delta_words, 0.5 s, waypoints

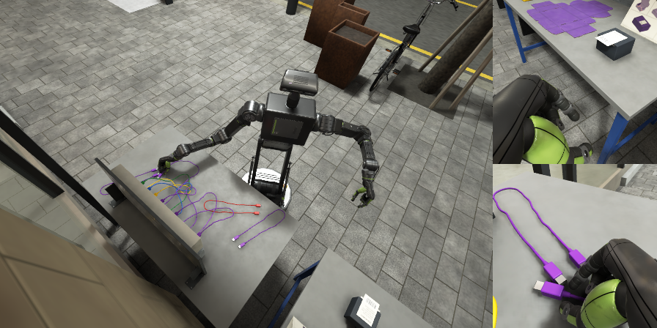R -452 1296 801, -26 80 -55, -90 0 43, 7, tips 15 31 124, 15 63 125, 7 44 74, -10 40 66, -21 39 59. L 710 1130 546, -50 80 -33, -55 0 84, 18, tips 15 -24 124, 15 -70 125, 7 -43 74, -10 -41 66, -21 -39 59. Base. Camera 1310, 6 82 57, 100 -8 0

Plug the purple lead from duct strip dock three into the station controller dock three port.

R left 4 down 1 near 11 tipaway 0 open 4t499497501i500502500m500500500r500500500l500500500 L left 1 near 1 tipaway 0 close 1t500500500i500500500m500500500r500500500l499500500
